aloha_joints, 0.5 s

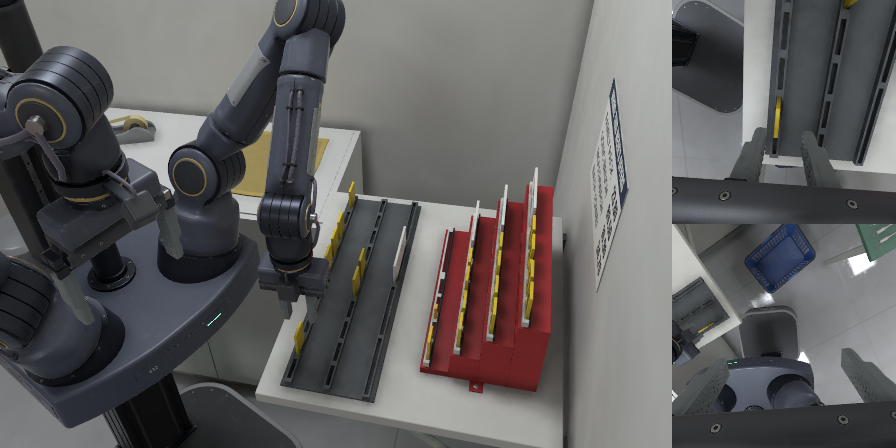R joints -19 11 16 70 -21 110 30, 377 -148 476, 0 0 -100, 0 -100 0, 110. L joints 17 27 38 131 -52 47 -2, 319 143 108, 1 0 -100, 90 43 1, 34. Torso joints 584. Base. Camera 886 -371 978, -50 56 -66, 77 63 -6
[0.290, 0.476, 0.666, 2.292, -0.912, 0.829, -0.032, 0.31, -0.336, 0.195, 0.280, 1.228, -0.359, 1.917, 0.526, 1.00, 0.584, 0.000, 0.000, 0.000]

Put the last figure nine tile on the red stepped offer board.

[0.248, 0.534, 0.611, 2.327, -1.005, 0.772, 0.069, 0.31, -0.335, 0.194, 0.280, 1.229, -0.358, 1.916, 0.527, 1.00, 0.584, 0.000, 0.000, 0.000]
